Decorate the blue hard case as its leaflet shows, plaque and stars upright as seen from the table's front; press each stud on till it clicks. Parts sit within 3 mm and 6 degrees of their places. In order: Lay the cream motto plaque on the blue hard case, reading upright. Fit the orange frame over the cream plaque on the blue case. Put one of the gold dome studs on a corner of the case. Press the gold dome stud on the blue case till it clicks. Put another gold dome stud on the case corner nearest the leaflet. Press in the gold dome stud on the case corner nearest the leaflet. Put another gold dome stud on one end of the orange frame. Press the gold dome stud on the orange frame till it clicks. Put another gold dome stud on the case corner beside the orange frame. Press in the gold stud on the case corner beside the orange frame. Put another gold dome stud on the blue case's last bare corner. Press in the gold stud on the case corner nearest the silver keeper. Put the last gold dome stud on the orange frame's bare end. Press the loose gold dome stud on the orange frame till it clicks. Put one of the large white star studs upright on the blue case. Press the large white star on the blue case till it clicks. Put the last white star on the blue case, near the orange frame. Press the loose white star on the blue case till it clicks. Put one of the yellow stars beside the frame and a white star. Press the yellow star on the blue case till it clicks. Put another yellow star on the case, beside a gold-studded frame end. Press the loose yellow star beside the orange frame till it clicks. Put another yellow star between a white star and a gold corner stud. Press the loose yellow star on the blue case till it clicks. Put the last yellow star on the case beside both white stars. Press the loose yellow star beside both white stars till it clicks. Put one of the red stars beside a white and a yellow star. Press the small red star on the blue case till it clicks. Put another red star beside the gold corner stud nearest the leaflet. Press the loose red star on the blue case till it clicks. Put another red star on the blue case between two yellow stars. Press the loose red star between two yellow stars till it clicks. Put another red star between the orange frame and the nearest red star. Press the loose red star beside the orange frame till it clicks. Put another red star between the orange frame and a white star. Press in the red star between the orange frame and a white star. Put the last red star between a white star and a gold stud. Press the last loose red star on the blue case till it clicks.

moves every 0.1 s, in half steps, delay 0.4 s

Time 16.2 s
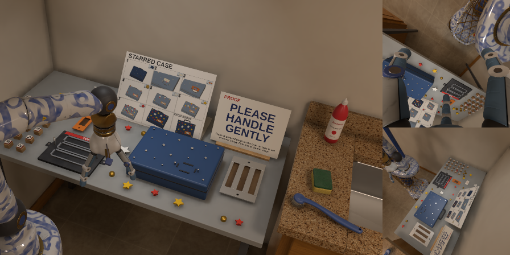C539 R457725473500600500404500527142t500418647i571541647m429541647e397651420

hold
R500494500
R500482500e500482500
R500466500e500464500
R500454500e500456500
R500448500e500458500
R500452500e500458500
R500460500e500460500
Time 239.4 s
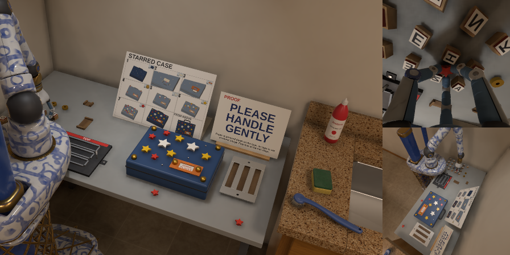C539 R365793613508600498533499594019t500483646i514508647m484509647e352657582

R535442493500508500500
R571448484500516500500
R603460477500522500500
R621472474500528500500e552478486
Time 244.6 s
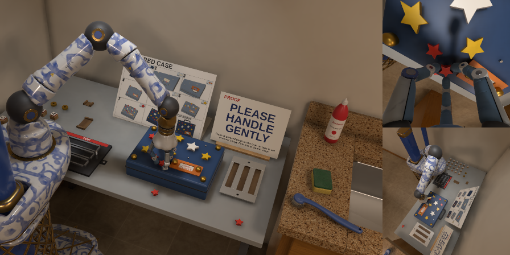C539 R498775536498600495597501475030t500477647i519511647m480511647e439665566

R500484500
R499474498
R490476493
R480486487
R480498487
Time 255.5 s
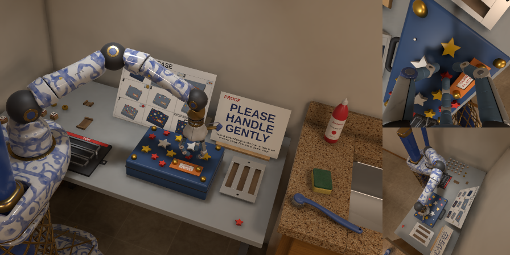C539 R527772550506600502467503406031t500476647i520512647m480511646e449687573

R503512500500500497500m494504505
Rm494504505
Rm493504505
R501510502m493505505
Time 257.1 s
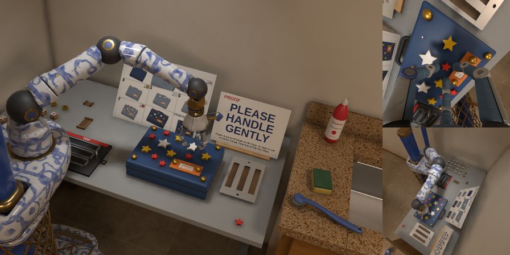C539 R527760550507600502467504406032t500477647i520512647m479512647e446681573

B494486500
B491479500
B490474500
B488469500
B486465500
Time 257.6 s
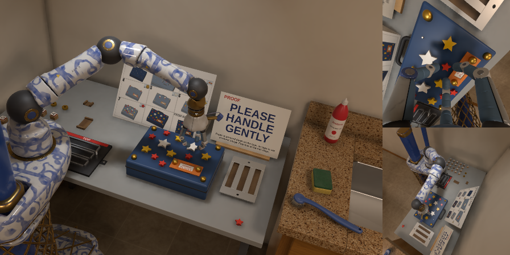C539 R527760549507600502467504406032t500477647i520512647m479512647e447681572

B485463500
B485462500
B485462500
B486465500
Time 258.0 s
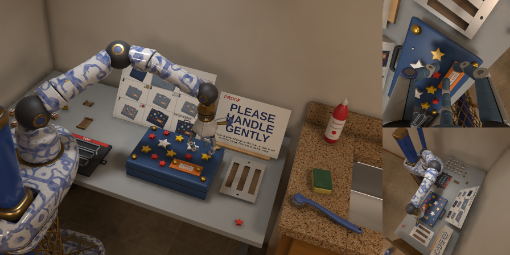C539 R537760542507600502467504406032t500477647i520512647m479512647e457681565

B487467500
B489472500
B491478500
B494485500
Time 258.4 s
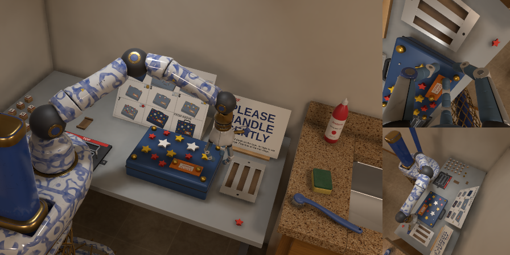C539 R552761531507600502467504406032t500477647i520512647m479512647e471681554

R498498501 B497491500
hold
hold
hold
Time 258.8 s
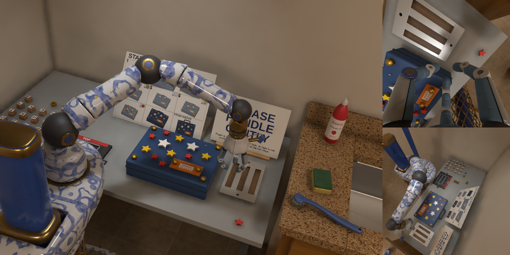C539 R563761523507600502467504406032t500477647i520512647m479512647e482681546

hold
hold
hold
R501486494t500497500i502502500m498501500
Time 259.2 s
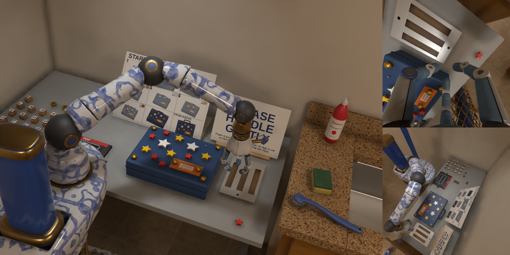C539 R564760522507600502467504406032t500477647i520512647m479512647e484681545

R502478486t500495500i504502500m497502500
R506500468498498501500t500496500
R510530447500496503500
R514558429499492506500
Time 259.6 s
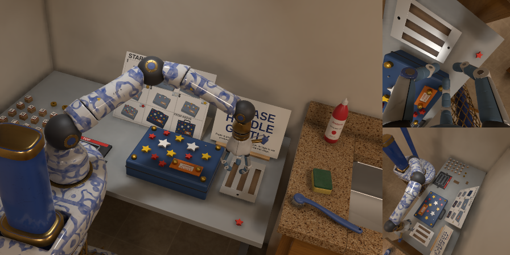C539 R564760522507600502467504406032t500476647i520512647m479512647e484681545

R516576415499490506500
R515586414499490506500
R514584419498492504500
R510576434498494501500
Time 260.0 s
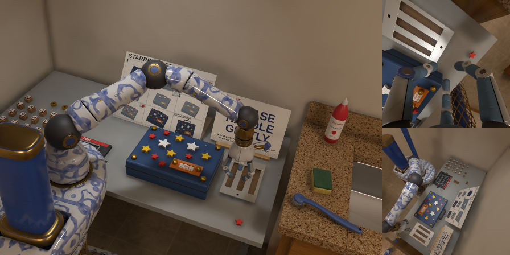C539 R566763513506600501469503405040t500472647i524514647m476514647e487682541

R507566452498496501500e525550466
R505552474500498500500e514542482
R503538490
R500520497
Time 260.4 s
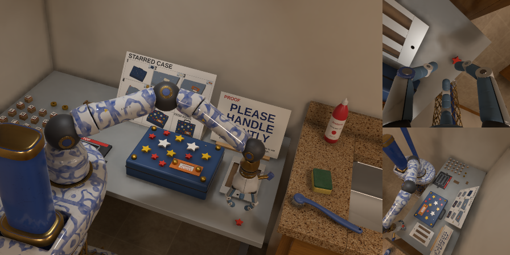C539 R569781495500600500476500403040t500472647i524514647m476514647e497694529

hold
hold
hold
hold
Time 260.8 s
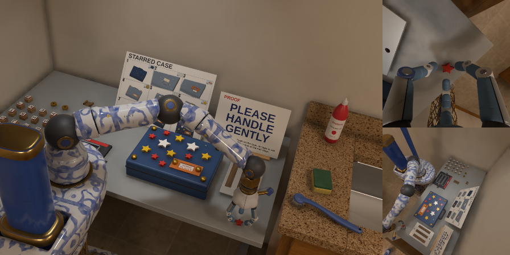C539 R570791490500600500477500403040t500472647i524514647m476514647e500703523

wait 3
Re501490492
Re500472477
R502498499e501462462
Re502464456
Re500468457
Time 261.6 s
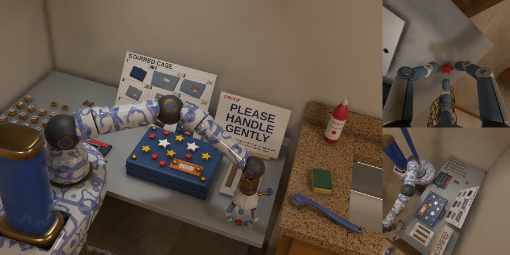C539 R570792490500600500477500403040t500472647i524514647m476514647e501703523

R500496500e500472457
Re499476453
Re498480451
Re499486453
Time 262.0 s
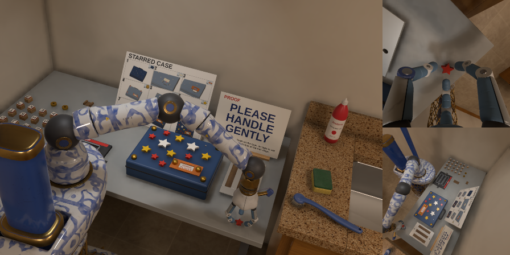C539 R570792489500600500477500403040t500472647i524514647m476514647e501696516

R500498500e498490451
Re498494461
hold
R500500500
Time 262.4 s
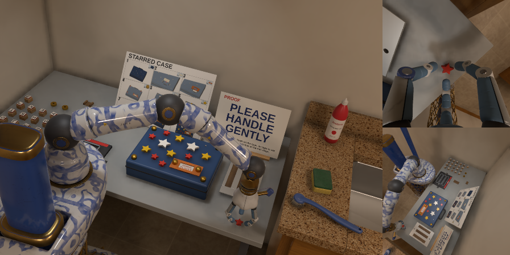C539 R570792489500600500477500403040t500472647i524514647m476514647e500691506

R500500500
hold
Rt500502500i497499500m503498500
R498508501500502500500t500505500i495498500m505497500
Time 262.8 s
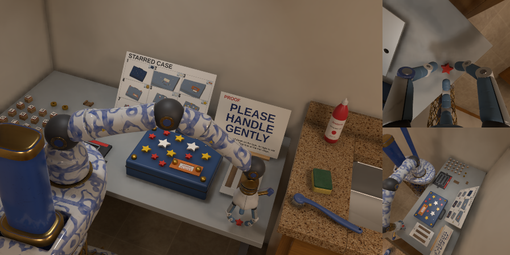C539 R570792489500600500477500403040t500472647i524514647m476514647e500689499

R497518502
R498522501t500505500i495497500m505497500
R500518500t500505500i495497500m505497500
R500508500t500505500i495497500m505497500
Rt500505500i495497500m505497500
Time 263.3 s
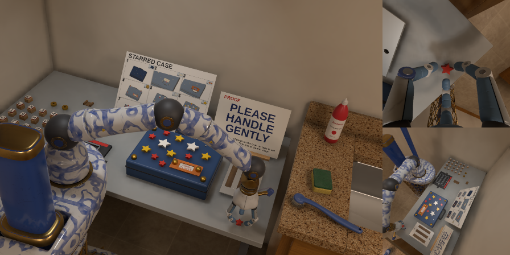C539 R570792489500600500477500403036t500474647i522513647m478513647e500689499

Rt500505500i495497500m506497500
R500500500t500501500i498499499m503498499
Rt500503498i495497497m506497497
hold
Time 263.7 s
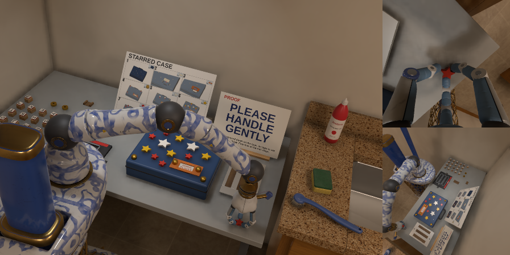C539 R570796490500600500476500403023t500480647i517510647m484509647e501692499

Rm505497497
hold
R500490503
R499468506
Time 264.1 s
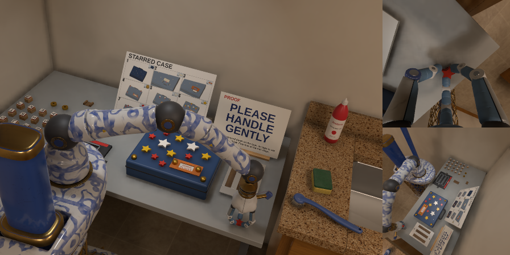C539 R570796490500600500476500403019t500482647i515509647m485508647e501692499

R498450524500502500500
R492442556
R489444588498502501500
R485452609498504501500
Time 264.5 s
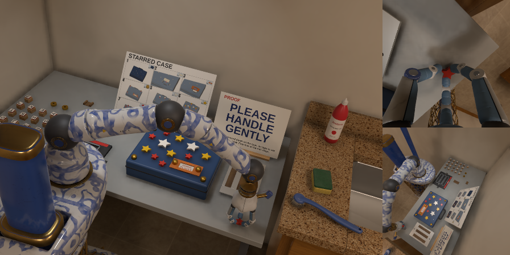C539 R570794490500600500476500403019t500482646i515508647m485508647e501691499

R481458620500504500500
R475462622501504502500e475470557
R467464623501506502500e474472555
R459464619e468470557
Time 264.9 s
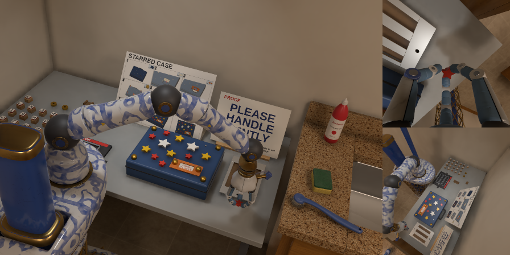C539 R568782505500600500475500403019t500482646i515508647m485508647e497682506

R450464616500504500500e462466556
R441466610498506501500
R437468606
R438476597501504502500
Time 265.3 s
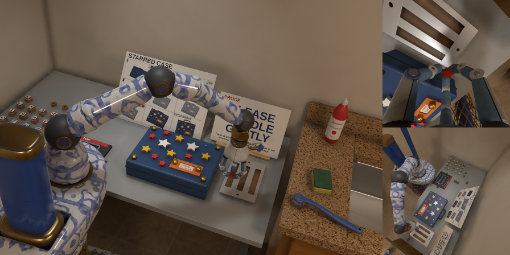C539 R562774532501600500471500404019t500482646i515508647m485508647e492675520

R443490583
R455508567
R469522546
R486530521
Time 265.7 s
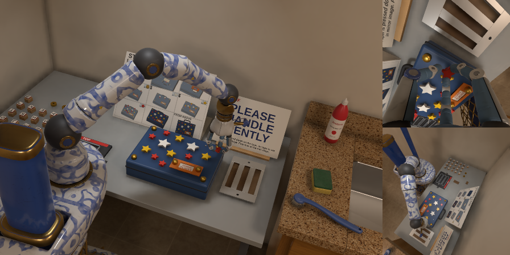C539 R549767556501600499468500405019t500482646i515508647m485508647e482667532

R495526506
R498514501
hold
hold
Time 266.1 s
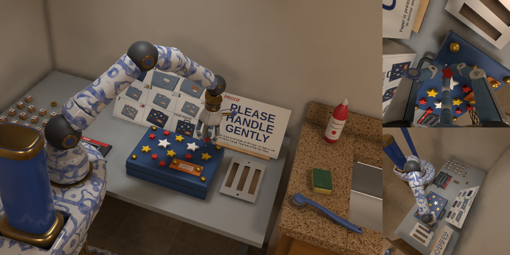C539 R541769569500600500467500406019t500482646i515508647m485508647e477666540

hold
R500502500503500498500
R502506499506500495500
R503508500
R500510500
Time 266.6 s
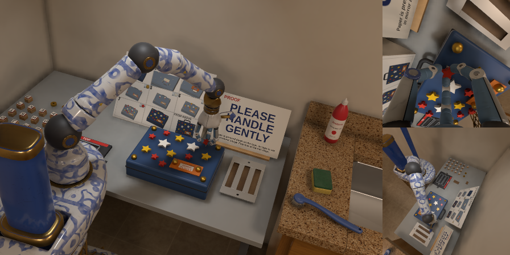C539 R540772569500600500467500406019t500482646i515508647m485508647e477667541

R500510500
R500508500
hold
hold
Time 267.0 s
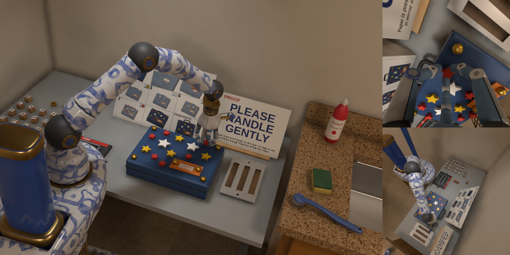C539 R540774569502600503467503406019t500482646i515508647m485508647e477667540

hold
Rt500502499i498499499m502499499
Rt500500501i499500500m501500500
Rt500499500i501500500m499500500
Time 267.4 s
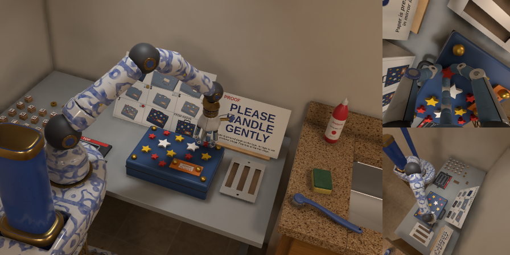C539 R540775569502600503467503406019t500482646i515508647m485508647e478667540

Rt500498500i502501500m499501500
Rt500498500i502501500m498501500
Rt500497500i503502500m497502500
Rt500496500i504503500m495503500
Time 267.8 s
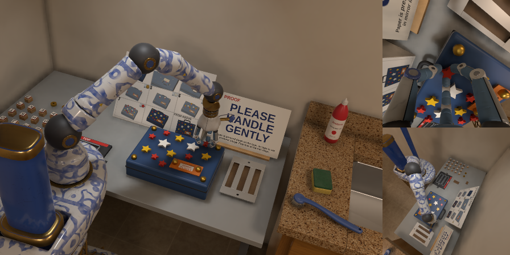C539 R540775569502600503467503406020t500481647i515509647m485508647e478667540

hold
hold
Ri501500500
hold
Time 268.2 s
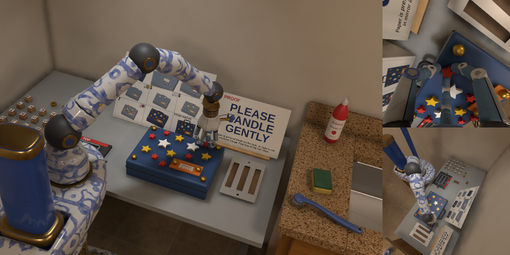C539 R541775569502600503467503406025t500479647i517510647m483510647e478667540

hold
R500492500
R500480500
R495474504
R486482511
